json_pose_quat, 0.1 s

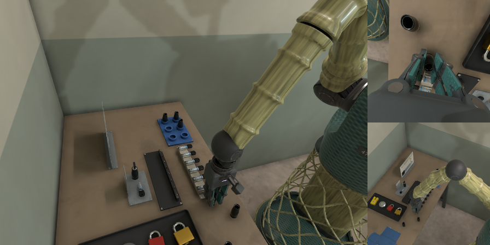R 678 -222 38, -1 0 -100, 96 -28 -1, 21. Base. Camera 1059 39 676, -51 -60 -61, -80 59 9
{"arm": {"position": [0.678, -0.222, 0.038], "rotation": [0.002, -0.801, -0.599, 0.002], "gripper": 0.021}, "base": [0.000, 0.000, 0.000]}

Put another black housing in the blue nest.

{"arm": {"position": [0.677, -0.222, 0.045], "gripper": 0.000}}
